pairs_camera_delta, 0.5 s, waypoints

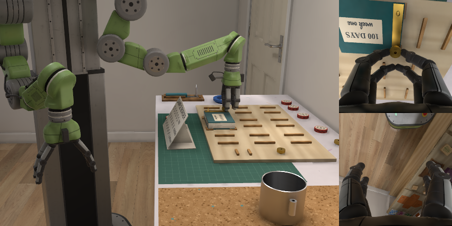R -286 158 1004, 0 95 31, 88 -14 45, 126, tips 18 -74 147, 18 74 147, -18 74 147, -18 -74 147. L 243 -24 1472, -1 95 31, -7 -31 95, 18, tips 18 17 146, 18 -18 147, -18 -7 142, -18 7 142. Base. Camera 490, 0 -95 -31

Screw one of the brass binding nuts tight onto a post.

R: position x=+0 y=+0 z=+0 rotation rx=-0.1 ry=+0.0 rz=-0.1 | L: position x=-10 y=+5 z=-16 rotation rx=-0.2 ry=+62.3 rz=+20.3 grip=-15 thumb thumb_x=+0 thumb_y=-10 thumb_z=-4 index index_x=+0 index_y=+16 index_z=-6 middle middle_x=+0 middle_y=+3 middle_z=-1 ring ring_x=+0 ring_y=-3 ring_z=-1 | base forward=+0 left=+0 turn_left=+0.0
